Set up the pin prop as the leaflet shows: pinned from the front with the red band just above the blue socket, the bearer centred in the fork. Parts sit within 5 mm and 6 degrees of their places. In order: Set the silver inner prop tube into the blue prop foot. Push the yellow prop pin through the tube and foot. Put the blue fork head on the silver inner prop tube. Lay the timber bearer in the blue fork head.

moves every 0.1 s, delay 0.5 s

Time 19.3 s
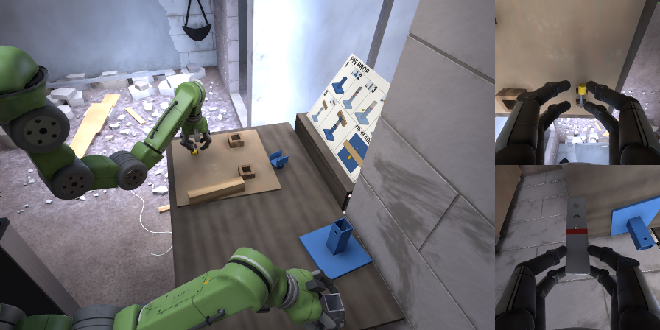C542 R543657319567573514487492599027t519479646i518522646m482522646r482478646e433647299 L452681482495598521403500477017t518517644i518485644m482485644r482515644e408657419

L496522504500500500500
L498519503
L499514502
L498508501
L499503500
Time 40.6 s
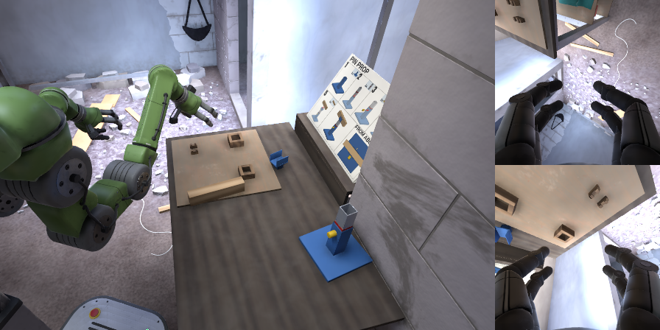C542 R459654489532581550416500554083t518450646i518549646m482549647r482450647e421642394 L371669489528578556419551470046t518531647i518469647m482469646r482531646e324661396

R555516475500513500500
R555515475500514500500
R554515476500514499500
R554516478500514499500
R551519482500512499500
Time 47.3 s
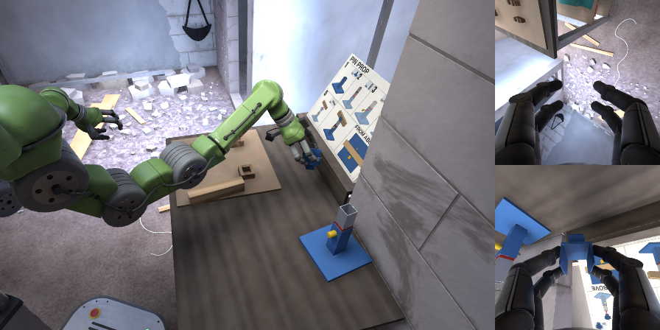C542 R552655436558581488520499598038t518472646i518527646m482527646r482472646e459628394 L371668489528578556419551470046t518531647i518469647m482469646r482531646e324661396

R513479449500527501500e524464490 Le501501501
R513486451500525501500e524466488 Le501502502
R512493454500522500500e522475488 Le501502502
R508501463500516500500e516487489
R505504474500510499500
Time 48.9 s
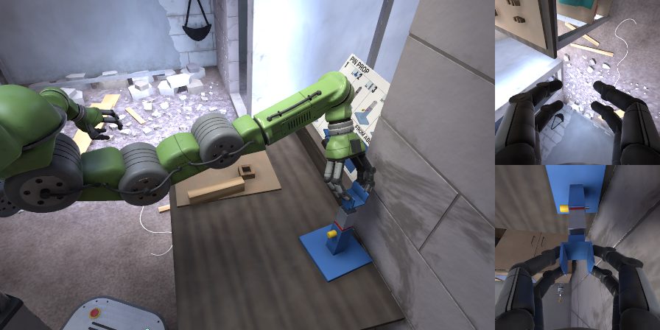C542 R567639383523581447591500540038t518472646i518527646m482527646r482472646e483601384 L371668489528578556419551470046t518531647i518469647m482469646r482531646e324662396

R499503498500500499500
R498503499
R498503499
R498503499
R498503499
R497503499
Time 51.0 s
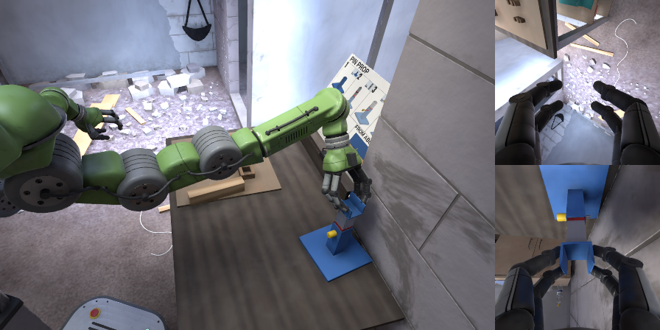C542 R567649383525581447591499541038t518472646i518527646m482527646r482472646e482609384 L371668489528578556419551470046t518531647i518469647m482469646r482531646e324662396

R497497500t500499500i500501500m500501500r500499500
R497496501t500499500i500501500m500501500r500499500
R496493503t500498500i500501500m500501500r500498500
R494485508t500495500i500506500m500506500r500495500
R490477514500499500500t500488500i500513500m500513500r500489500
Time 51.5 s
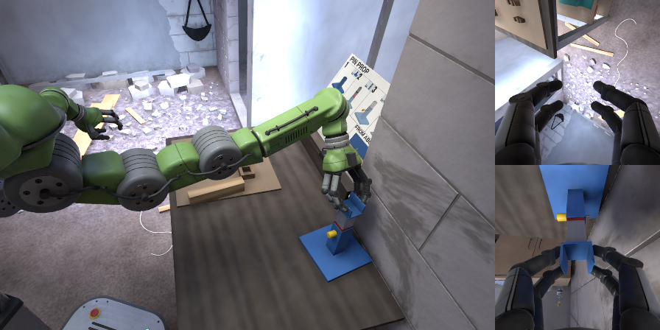C542 R567649383525581447591499541041t518471646i518528647m482528647r482471647e482608384 L371668489528578556419551470046t518531647i518469647m482469646r482531646e324662396

R482471522499496499500t500487500i500515500m500515500r500487500
R474469529498493498500i500511500
R464476532497490498500m500505500
R457485533496488498500
R451494533495487498500
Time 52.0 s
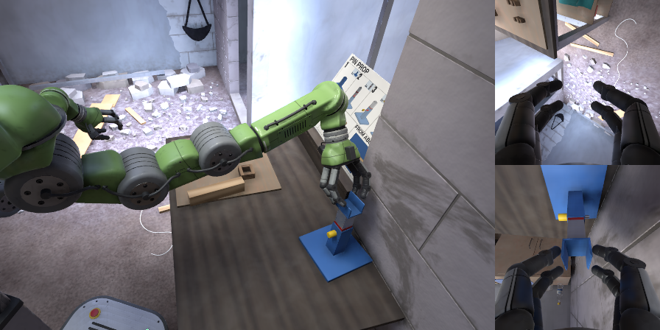C542 R565643387525581447591499542054t518464647i518534647m482534647r482465647e481605386 L371668489528578556419551470046t518531647i518469647m482469646r482531646e324662396

R447500532495486497500
R445505529494486497500
R444508526494486498500
R443511524494485499500
R443514522494485499500
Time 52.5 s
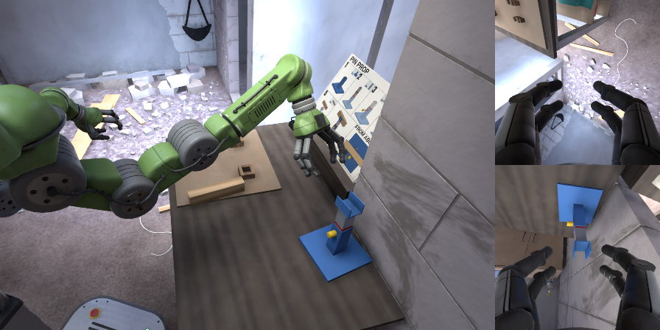C542 R549633403538577449582497557074t518455646i518545647m482545647r482456647e468609391 L371669489528578556419550470046t518531647i518469647m482469646r482531646e324662396

R444517518494485500500
R445519515495485500500
R445520512496484501500
R444522510496483502500e469527481 Le500499501
R444525507496482503500e471529476 Le500498500
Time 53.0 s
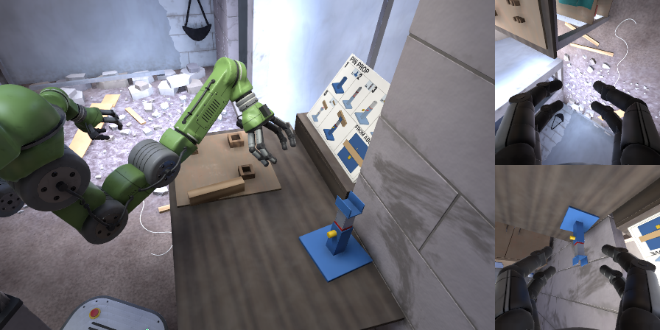C542 R516637419558569457559500581074t518455646i518545647m482545647r482456647e438626389 L371668489528578556419551470046t518531647i518469647m482469646r482531646e324662396

R445527503498481503500
R446529499499479504500
R447532496500478505500
R451535493502477505500
R455537491503477505500
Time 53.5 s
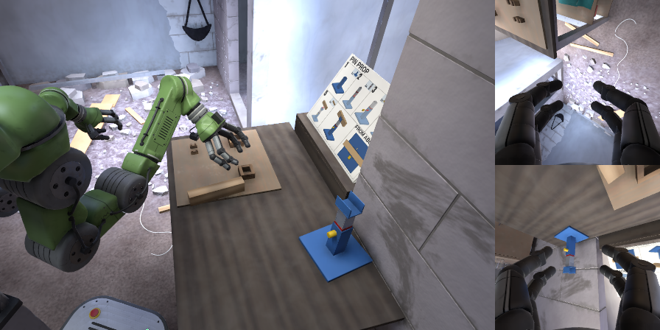C542 R487649426569567474530507595074t518455646i518545647m482545647r482456647e420640378 L371669489528578556419551470046t518531647i518469647m482469646r482531646e324661396

R463539491503478504500
R471539494504480503500e498518452 Le500499500
R481534499504485502500e500512464 Le500498500
R489527502503490501500
R495517503
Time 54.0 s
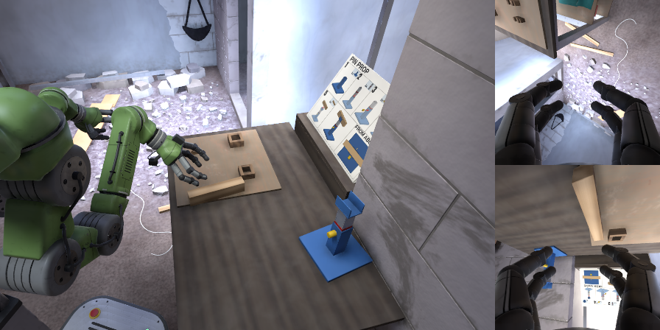C542 R461664426570572502492506599074t518455646i518545647m482545647r482456647e411651358 L371668489528578556419551470046t518531647i518469647m482469646r482531646e324661396

R498507502501498501500
R499503500
R500500499500499500500
hold
hold
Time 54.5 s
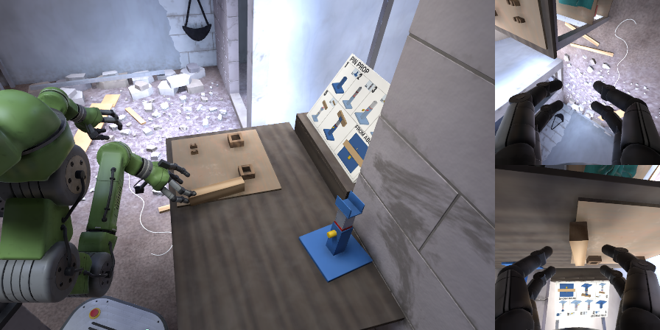C542 R450682426564573525464500593074t518455646i518545647m482545647r482455647e410660337 L371668489528578556419551470046t518531647i518469647m482469646r482531646e324661396

R499500499
hold
R501501499t500505500i500495500m500495500r500505500
R503502500
R506506502t500505500i500495500r500505500
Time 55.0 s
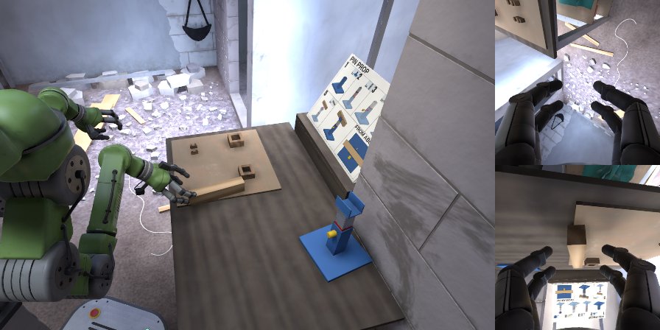C542 R450683426563573526462499593074t518455646i518545647m482545647r482455647e410661336 L371668489528578556419551470046t518531647i518469647m482469646r482531646e324661396

R512513503t500505500i500495500m500495500r500505500
R515517505t500505500i500495500m500495500r500505500
R516517506t500505500i500495500m500495500r500505500
R514515505t500505500i500495500m500495500r500505500
R511513503t500505500i500495500m500495500r500505500
R508509502t500505500i500495500m500495500r500505500
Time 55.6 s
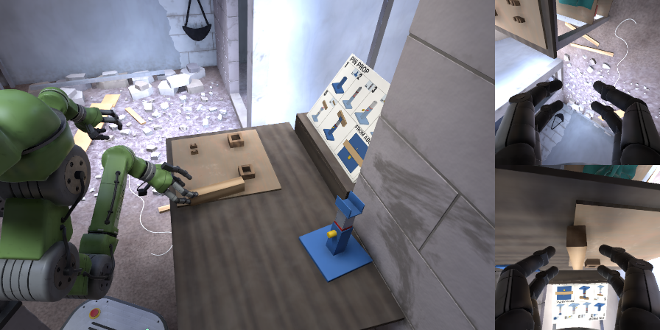C542 R452685427563573526463499593064t518460646i518540647m482540647r482460647e409661337 L371668489528578556419551470046t518531647i518469647m482469646r482531646e324661396

R504504501t500505500i500495500m500495500r500505500
R501502500t500505500i500495500m500494500r500505500
Rt500505500i500495500m500494500r500505500
R500499499t500505500i500495500m500494500r500505500
Rt500505500i500495500m500494500r500505500
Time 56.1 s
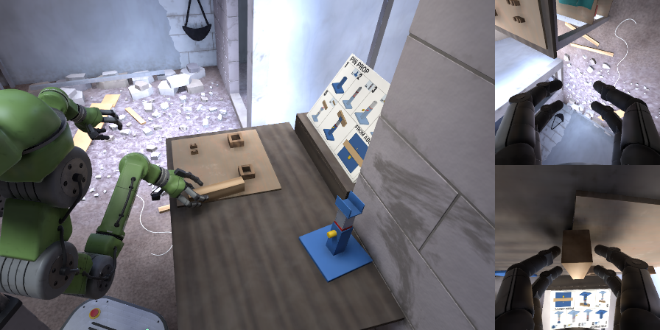C542 R460694430563573526463499593049t518468647i518533647m482533647r482467647e408664339 L371669489528578556419551470046t518531647i518469647m482469646r482531646e324661396

Rt500505500i500495500m500494500r500505500
Rt500499500i500495500m500499500r500505500
Rt500505498i500492498m500491497r500507498
Rt500515494i500479492m500477491r500521492
Rt500525490i500468485m500466484r500533485
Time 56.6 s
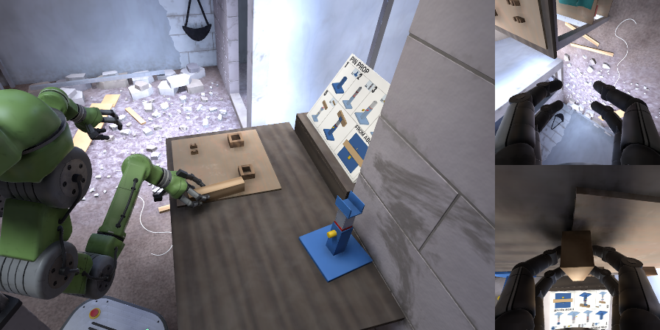C542 R460695430563573526462499593034t518475647i518526647m482525647r482474647e408665340 L371668489528578556419551470046t518531647i518469647m482469646r482531646e324661396

R501500499t500526489i500465483m500464483r500535483
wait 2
R500498499
R500494499500501499500
R500484500500502499500
R500473500499504499500
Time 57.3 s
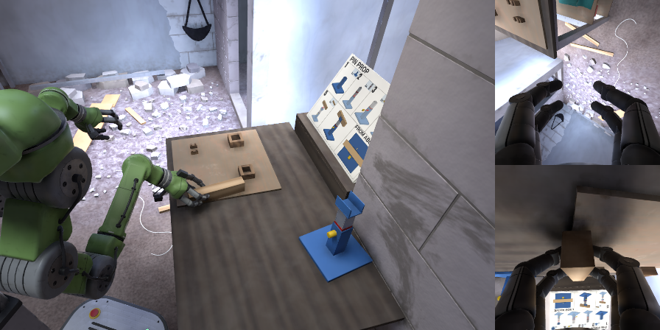C542 R461695430563573526462499593028t518478646i518523646m482523646r482478646e408665340 L371668489528578556419551470046t518531647i518469647m482469646r482531646e324661396

R504460500498509497500
R509452501496515494500
R517451500495519492500
R523453499496522492500
R529456496497523491500
R534459493497524491500e511476539
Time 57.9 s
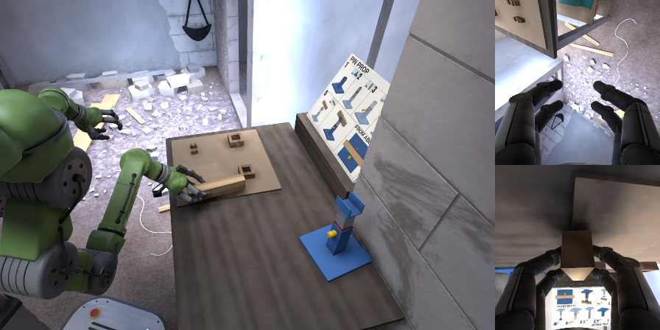C542 R461687430565573522467501594028t518478646i518523646m482522646r482478646e409663345 L371668489528578556419551470046t518531647i518469647m482469646r482531646e324661396

R539462491498523491500e514476537 Le500501501
R541464489499522492500
R544467486500521493500
R546467485502520494500
R547470483503519496500
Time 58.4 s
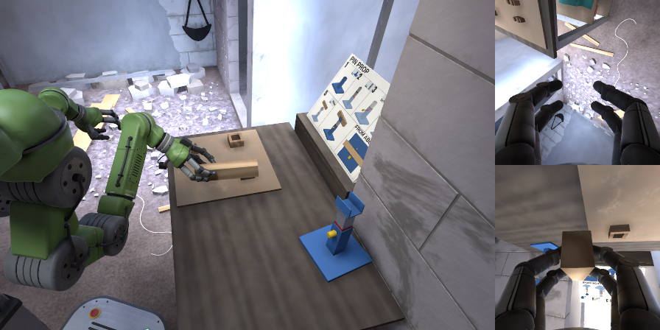C542 R474662428577563490505510599028t518478646i518523646m482522646r482478646e413652368 L371669489528578556419551470046t518531647i518469647m482469646r482531646e324660395

R548472481504518497500
R550475479506517499500
R551477478506517500500
R551480477506517501500
R551483477507516502500
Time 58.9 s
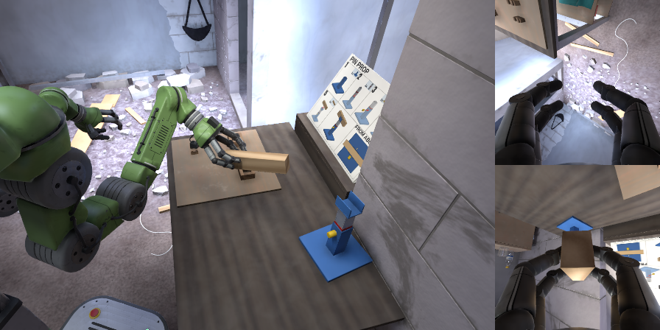C542 R498644421573555459545507589028t518478646i518523646m482522646r482478646e426641384 L371668489528578556419551470046t518531647i518469647m482469646r482531646e324661396

R551486477507515503500e545467506 Le500501501
R551490476507514503500e547467503
R550496476506513503500e546470501
R548502478505512503500e543471499
R541506481505509502500
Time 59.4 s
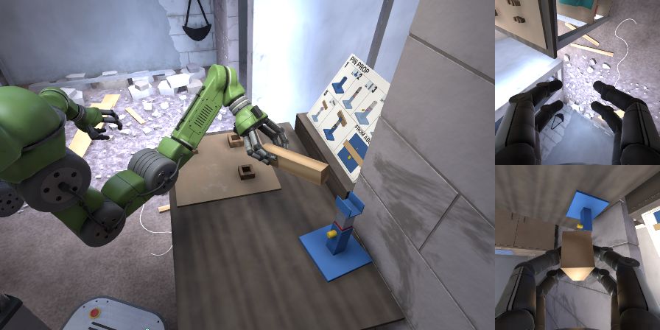C542 R522633411557560443570500571028t518478646i518523646m482522646r482478646e443630392 L371668489528578556419551470046t518531647i518469647m482469646r482531646e324661396

R532510485504506501500
R522510489503504500500
R514508493502502500500
R507505496
R502502498
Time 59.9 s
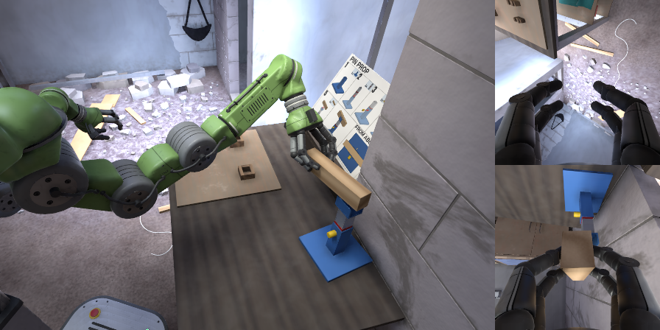C542 R552631398533570437589500546028t518478646i518523646m482522646r482478646e473608394 L371668489528578556419551470046t518531647i518469647m482469646r482531646e324662396

R500500499500500499500
hold
hold
hold
hold
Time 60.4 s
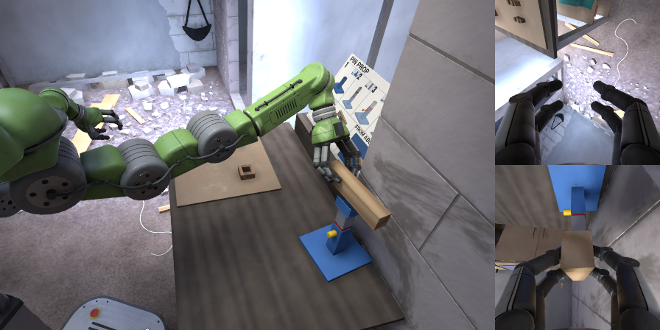C542 R562636394528573438591500541028t518478646i518522646m482522646r482478646e479604393 L371668489528578556419551470046t518531647i518469647m482469646r482531646e324662396

R497498499
R496497499
hold
hold
hold
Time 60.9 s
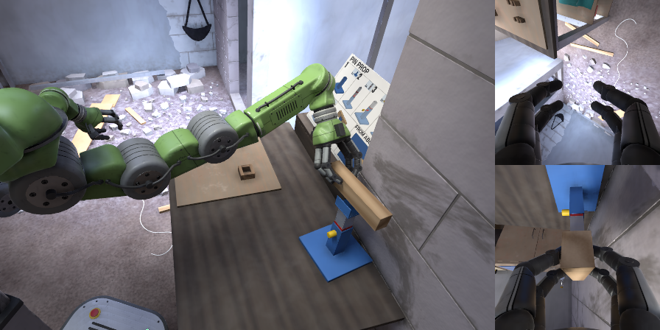C542 R562637394528573438591499541028t518478646i518522646m482522646r482478646e479605393 L371668489528578556419551470046t518531647i518469647m482469646r482531646e324662396

R497499499
R497501501498499500500
R498503502
R498503501498499499500
R498502500
R497504500
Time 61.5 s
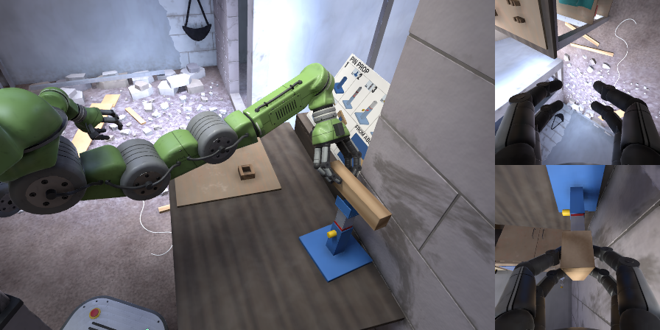C542 R562636394528573438591499541028t518478646i518522646m482522646r482478646e479605393 L371668489528578556419551470046t518531647i518469647m482469646r482531646e324662396

R497504499
R498504499
R498503499
R498503499
R498503499
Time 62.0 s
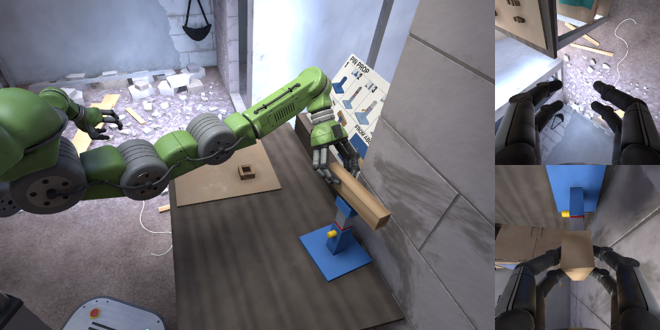C542 R562638394530571436591500542028t518478646i518522646m482522646r482478646e478607394 L371668489528578556419551470046t518531647i518469647m482469646r482531646e324662396

R498503499
R498503499
R498503499
R497503499
R497504499
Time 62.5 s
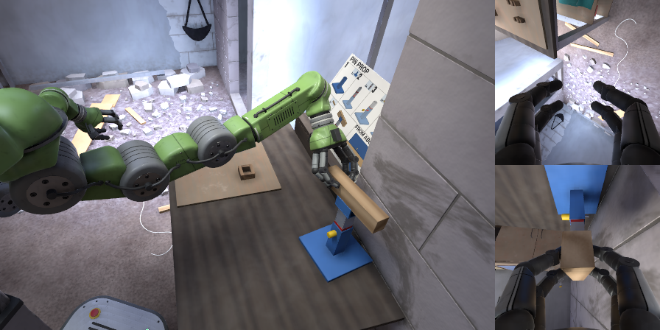C542 R562642394529571436591500542028t518478646i518522646m482522646r482478646e478609394 L371668489528578556419551470046t518531647i518469647m482469646r482531646e324662396

R498504499
R498504499
R498503499
R498503499
R498502499
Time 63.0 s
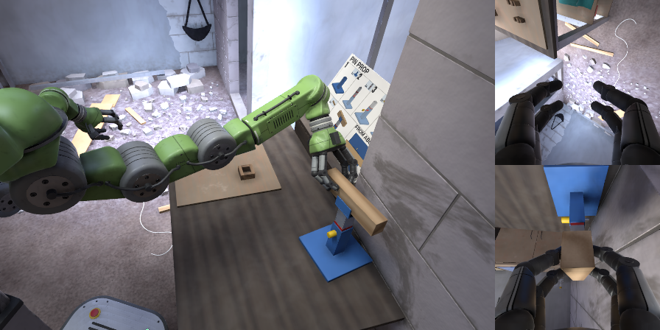C542 R561644395529571436591500542028t518478646i518523646m482522646r482478646e478610393 L371668489528578556419551470046t518531647i518469647m482469646r482531646e324662396

hold
hold
Rt500514496i500480493m500479493r500520493
Rt500501500i500498500m500498500r500502500
R497498500t500499500i500501500m500501500r500499500
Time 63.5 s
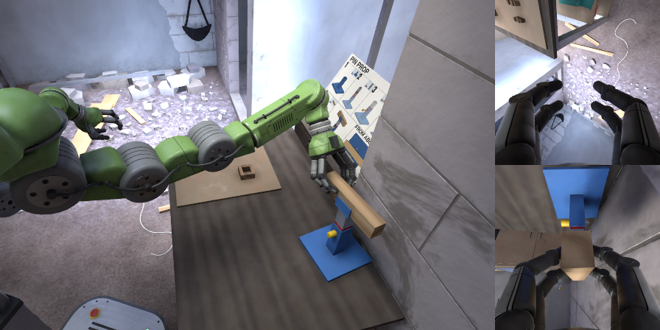C542 R562647395529571436591500542028t518478646i518522646m482522646r482478646e478612393 L371668489528578556419551470046t518531647i518469647m482469646r482531646e324662396

R497498500t500499500i500501500m500501500r500499500
R497497500t500499499i500501499m500501499r500499499
R497496501t500498500i500502500m500502500r500498500
R495490506t500492500i500508500m500508500r500491500
R492484511501500500500t500488500i500511500m500512500r500488500
R491477513504499500500t500491500m500510500r500490500
R491473510508497499500m500505500r500495500
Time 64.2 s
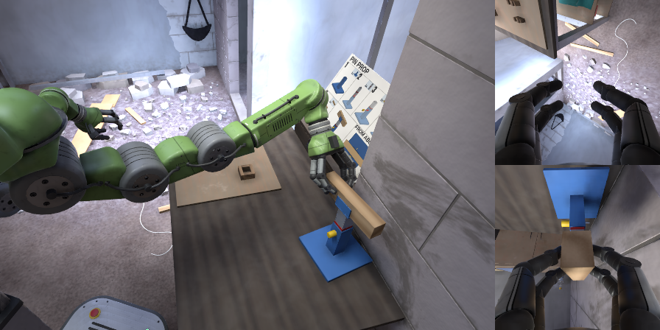C542 R561647395529571436591500542033t518475646i518525647m482525647r482475647e478612394 L371668489528578556419551470046t518531647i518469647m482469646r482531646e324662396

R493471500514495497500
R494471487519493496500
R495473476523491495500
R494475469525490494500
R492478463525490492500
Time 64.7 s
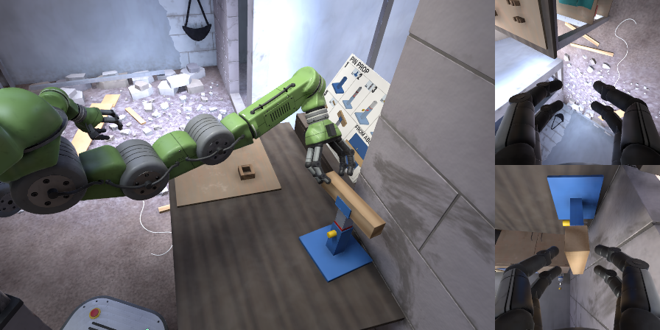C542 R559639400531574440590498543055t518464646i518535646m482536647r482464647e477608395 L371669489528578556419551470046t518531647i518469647m482469646r482531646e324662396

R490480460523490490500
R488483462519491490500
R488486467514493492500
R491488474509496495500
R493489481505498498500
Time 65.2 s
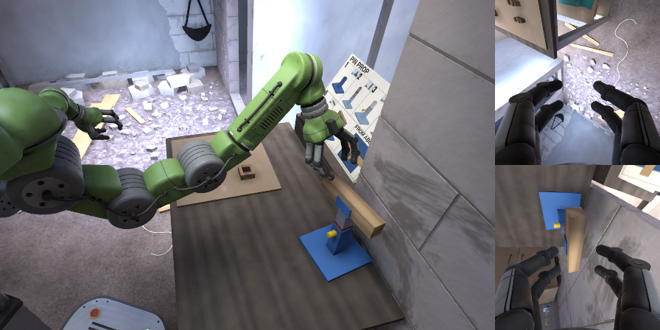C542 R556625390548586483579466551056t518464646i518536646m482536647r482464647e472621377 L371668489528578556419551470046t518531647i518469647m482469646r482531646e324662396

R496493488
R498496494501500500500
R498497497
Re498498500
hold
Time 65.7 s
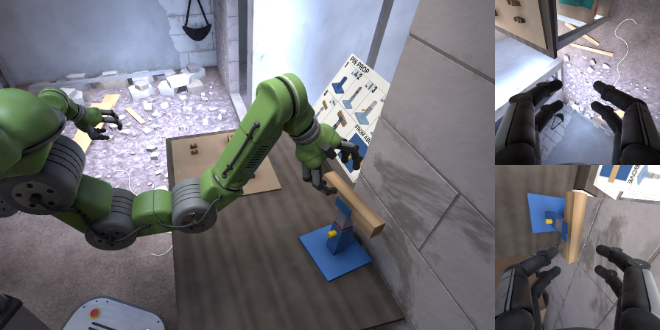C542 R551617375559580509567444549056t518464646i518536646m482536647r482464647e470629361 L371668489528578556419551470046t518531647i518469647m482469646r482531646e324662396

hold
hold
hold
R499499500
R500499500
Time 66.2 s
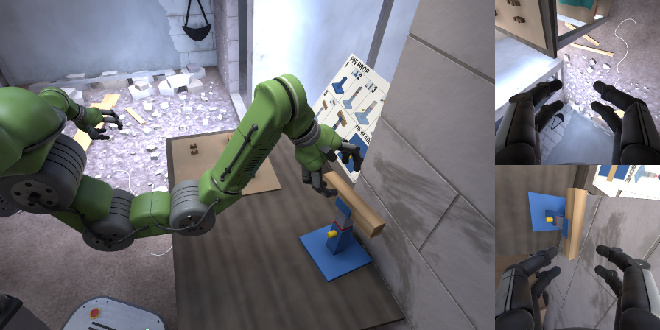C542 R551616373559580510567444549056t518464646i518536646m482536647r482464647e470628360 L371668489528578556419551470046t518531647i518469647m482469646r482531646e324662396

hold
hold
R498499499
hold
hold
hold
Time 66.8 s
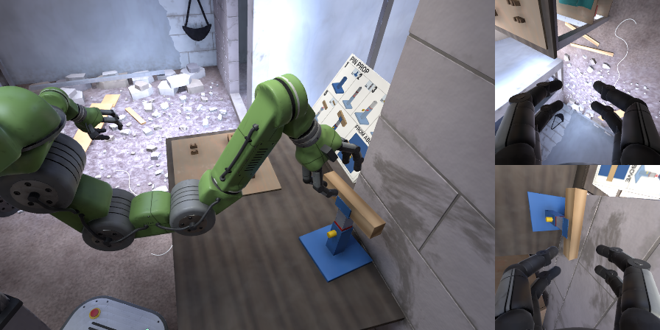C542 R552616374559580510567444548056t518464646i518536646m482536647r482464647e470628360 L371668489528578556419551470046t518531647i518469647m482469646r482531646e324661396

hold
hold
hold
hold
hold
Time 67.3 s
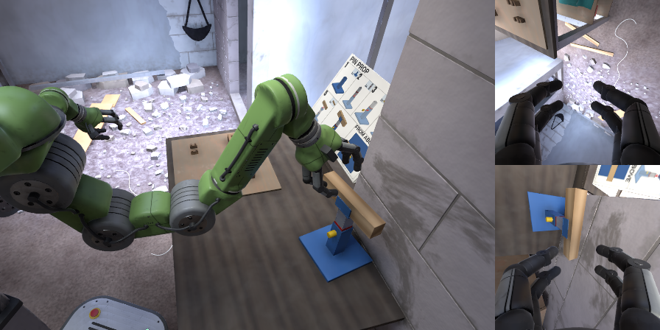C542 R551616374559580510567444548056t518464646i518536646m482536647r482464647e470628360 L371668489528578556419551470046t518531647i518469647m482469646r482531646e324661396

hold
hold
hold
hold
hold
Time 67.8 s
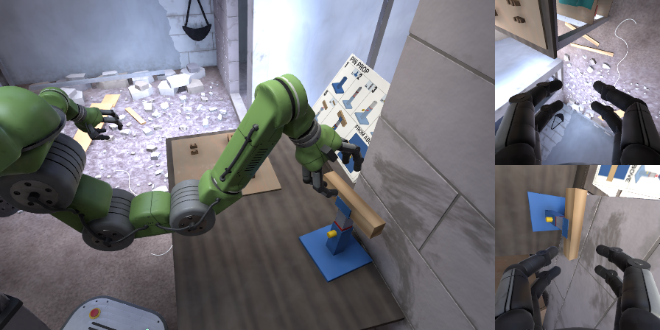C542 R552616374559580510567444548056t518464646i518536646m482536647r482464647e470628360 L371668489528578556419551470046t518531647i518469647m482469646r482531646e324661396

done
